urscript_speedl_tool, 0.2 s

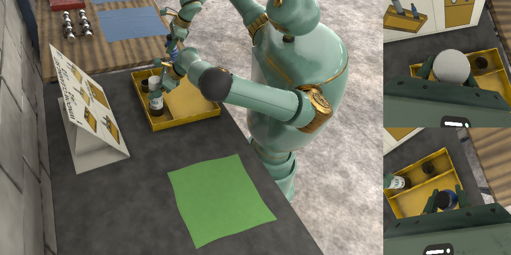R -57 692 1076, -42 91 -7, -18 0 98, 39. L -106 744 847, -65 76 3, 4 0 100, 61. Base. Camera 1686, 5 75 66, 100 -7 0

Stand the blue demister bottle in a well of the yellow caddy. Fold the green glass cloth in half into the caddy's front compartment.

speedl(in_tool([0.000, 0.000, 0.000, 0.00, 0.00, 0.00]), a=5) # right
rq_move(188) # right
speedl(in_tool([0.000, 0.000, 0.000, 0.00, 0.00, 0.00]), a=5) # left
rq_move(68) # left
set_base([0.000, 0.000, 0.00])
